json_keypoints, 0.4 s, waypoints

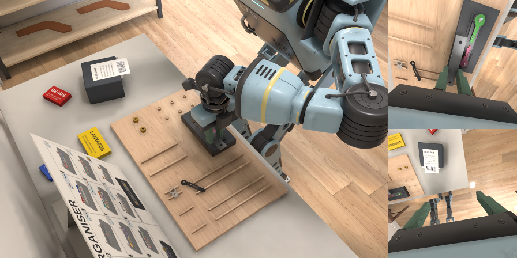R 438 -249 340, 0 0 -100, 0 -100 0, 110. L 443 243 84, 1 1 -100, -100 -3 -1, 21. Base. Camera 800 732 860, -33 -54 -78, -84 55 -3
{"right": {"points": [438.2, -249.0, 459.7, 438.2, -184.0, 339.7, 438.3, -314.0, 339.7]}, "left": {"points": [442.1, 241.7, 203.7, 422.7, 241.9, 83.6, 463.4, 243.3, 83.9]}, "base": [0.0, 0.0, 0.000]}

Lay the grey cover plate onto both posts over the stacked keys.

{"right": {"points": [438.3, -249.3, 459.0, 438.3, -184.3, 339.1, 438.3, -314.3, 339.0]}, "left": {"points": [418.4, 196.3, 207.5, 408.8, 196.3, 87.5, 428.8, 196.3, 87.6]}, "base": [-0.1, 0.3, 0.000]}
